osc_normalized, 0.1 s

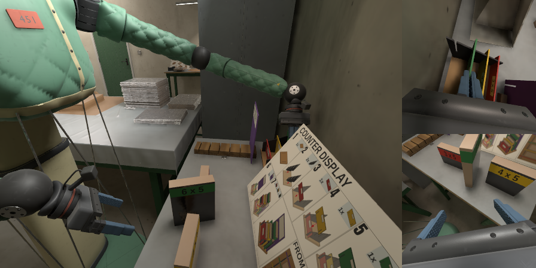R 415 -206 107, 54 45 -71, 72 -68 12, 110. L 919 243 117, 0 -53 -85, -100 0 0, 3. Base. Camera 696 -493 500, -20 88 -44, 98 20 -4

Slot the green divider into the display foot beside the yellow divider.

[0.002, 0.000, -0.001, 0.000, 0.000, 0.000, -1.00, 0.001, -0.001, -0.016, 0.005, -0.005, -0.002, 1.00, 0.000, 0.000, 0.000]
